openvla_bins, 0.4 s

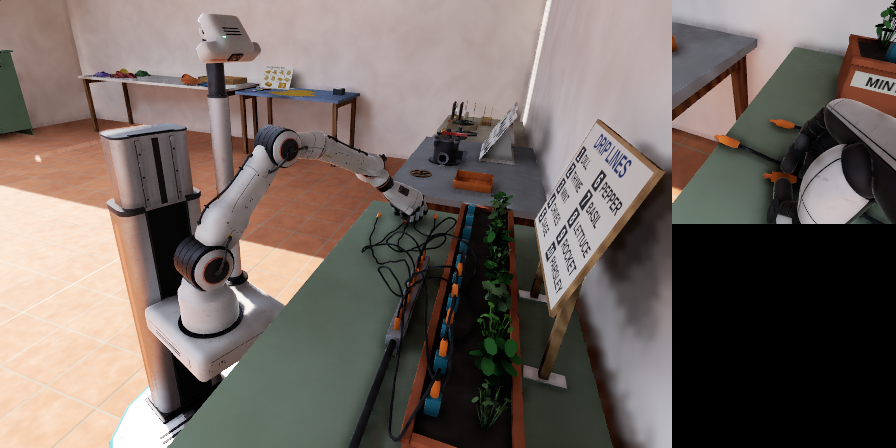R 282 -27 1536, 14 62 77, 93 18 -32, 0, tips 24 53 155, 26 83 156, 9 61 105, -14 57 93, -30 56 84. Base. Camera 1420, 3 -90 -43

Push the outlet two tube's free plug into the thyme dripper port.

128 123 126 128 128 128 0 128 132 126 129 125 126 128 128 123 128 128 124 129 129 125 128 128 128
